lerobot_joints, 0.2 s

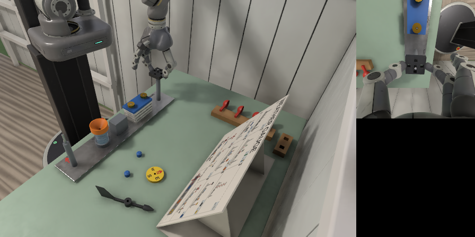R joints -86 33 -70 126 26 60 141, 430 192 156, -1 1 -100, -98 -21 1, 45, tips 0 -36 175, 30 94 176, 0 33 177, -30 95 177. Torso joints 759. Base. Camera 1083 -321 665, -53 51 -68, 67 74 4
{"j1.pos": -86.2, "j2.pos": 33.2, "j3.pos": -69.9, "j4.pos": 125.5, "j5.pos": 26.5, "j6.pos": 59.5, "j7.pos": 141.3, "grip.pos": 30, "thumb_x.pos": 0.0, "thumb_y.pos": -35.8, "thumb_z.pos": 175.0, "index_x.pos": 30.3, "index_y.pos": 94.2, "index_z.pos": 176.4, "middle_x.pos": 0.0, "middle_y.pos": 32.5, "middle_z.pos": 177.3, "ring_x.pos": -30.3, "ring_y.pos": 94.7, "ring_z.pos": 176.6, "t1.pos": 759.1, "forward.pos": 0.0, "left.pos": 0.0, "turn_left.pos": 0.0}

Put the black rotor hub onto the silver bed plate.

{"j1.pos": -85.5, "j2.pos": 33.6, "j3.pos": -69.2, "j4.pos": 125.8, "j5.pos": 27.4, "j6.pos": 58.8, "j7.pos": 140.8, "grip.pos": 20, "thumb_x.pos": 0.0, "thumb_y.pos": -8.9, "thumb_z.pos": 166.2, "index_x.pos": 30.3, "index_y.pos": 94.3, "index_z.pos": 176.4, "middle_x.pos": 0.0, "middle_y.pos": -6.1, "middle_z.pos": 162.1, "ring_x.pos": -30.3, "ring_y.pos": 94.3, "ring_z.pos": 176.8, "t1.pos": 759.1, "forward.pos": 0.1, "left.pos": 0.0, "turn_left.pos": 0.0}
